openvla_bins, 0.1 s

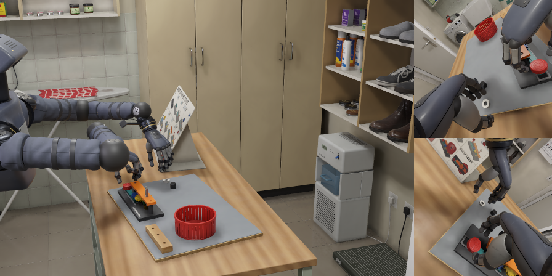R -291 147 1911, 1 95 30, 86 -16 49, 43, tips 15 18 125, 24 76 126, 6 75 125, -10 40 66, -21 39 59. L -194 107 2019, 1 95 32, -66 -23 71, 45, tips 15 -17 124, 21 -77 126, 4 -77 125, -12 -78 122, -27 -80 109. Base. Camera 828, -1 -95 -32

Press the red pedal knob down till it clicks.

127 130 129 130 128 128 99 128 132 128 128 124 128 128 125 128 128 128 128 128 128 128 128 128 128 128 128 128 120 128 128 128 128 128 128 128 128 128 128 128 128 128 128 128 128 128 128
